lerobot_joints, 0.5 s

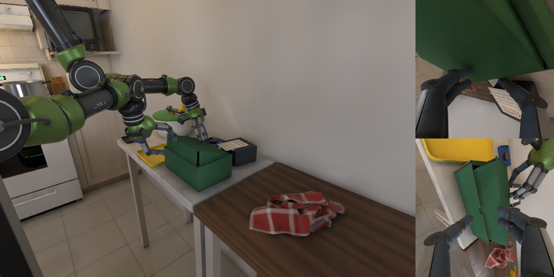R joints -49 -7 102 1 -87 38, 405 79 148, 69 21 -70, 70 6 71, 42, tips 0 -29 145, 12 30 147, -12 30 147. L joints 3 13 74 9 -66 -119, 579 140 113, 1 -68 -73, 53 62 -57, 48, tips 0 33 146, 12 -32 147, -12 -31 146. Torso joints 813. Base. Camera 250 -603 436, 39 85 -36, 91 -42 -2
{"right_j1.pos": -49.2, "right_j2.pos": -6.8, "right_j3.pos": 102.4, "right_j4.pos": 1.5, "right_j5.pos": -87.2, "right_j6.pos": 38.3, "right_grip.pos": 33, "right_thumb_x.pos": 0.0, "right_thumb_y.pos": -28.9, "right_thumb_z.pos": 145.5, "right_index_x.pos": 11.5, "right_index_y.pos": 29.8, "right_index_z.pos": 146.6, "right_middle_x.pos": -11.5, "right_middle_y.pos": 30.2, "right_middle_z.pos": 146.9, "left_j1.pos": 3.4, "left_j2.pos": 12.7, "left_j3.pos": 73.5, "left_j4.pos": 9.0, "left_j5.pos": -66.2, "left_j6.pos": -119.4, "left_grip.pos": 38, "left_thumb_x.pos": 0.0, "left_thumb_y.pos": 33.1, "left_thumb_z.pos": 145.9, "left_index_x.pos": 11.5, "left_index_y.pos": -32.3, "left_index_z.pos": 146.6, "left_middle_x.pos": -11.5, "left_middle_y.pos": -30.9, "left_middle_z.pos": 146.4, "t1.pos": 812.8, "forward.pos": 0.0, "left.pos": 0.0, "turn_left.pos": 0.0}

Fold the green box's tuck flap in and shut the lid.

{"right_j1.pos": -26.1, "right_j2.pos": 5.8, "right_j3.pos": 98.1, "right_j4.pos": 22.9, "right_j5.pos": -102.1, "right_j6.pos": 29.1, "right_grip.pos": 32, "right_thumb_x.pos": 0.0, "right_thumb_y.pos": -28.9, "right_thumb_z.pos": 145.4, "right_index_x.pos": 11.5, "right_index_y.pos": 28.3, "right_index_z.pos": 146.1, "right_middle_x.pos": -11.5, "right_middle_y.pos": 28.4, "right_middle_z.pos": 146.5, "left_j1.pos": 3.2, "left_j2.pos": 12.8, "left_j3.pos": 73.2, "left_j4.pos": 8.9, "left_j5.pos": -66.0, "left_j6.pos": -119.3, "left_grip.pos": 37, "left_thumb_x.pos": 0.0, "left_thumb_y.pos": 32.7, "left_thumb_z.pos": 145.4, "left_index_x.pos": 11.5, "left_index_y.pos": -30.2, "left_index_z.pos": 146.7, "left_middle_x.pos": -11.5, "left_middle_y.pos": -31.0, "left_middle_z.pos": 146.3, "t1.pos": 812.6, "forward.pos": -0.1, "left.pos": -0.1, "turn_left.pos": 0.0}
